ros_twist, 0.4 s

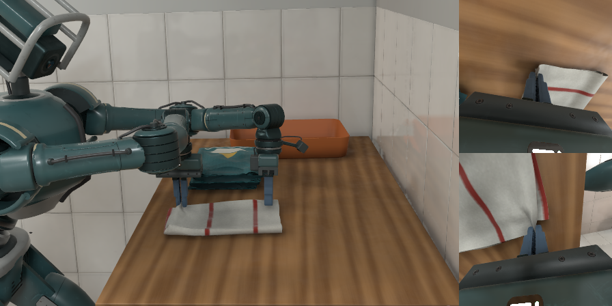R 340 163 24, 0 5 -100, -100 0 0, 4. L 557 171 25, -1 -11 -99, 0 -99 11, 3. Base. Camera 588 -1308 564, -8 96 -27, 100 7 -3

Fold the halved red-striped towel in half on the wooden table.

right_twist: {linear: {x: -0.002, y: -0.041, z: 0.056}, angular: {x: 0.35, y: -0.02, z: 0.00}}
right_gripper: {position: 0.006}
left_twist: {linear: {x: 0.001, y: -0.037, z: 0.052}, angular: {x: 0.00, y: 0.00, z: 0.00}}
left_gripper: {position: 0.000}
cmd_vel: {linear: {x: 0.000, y: 0.000}, angular: {z: 0.000}}
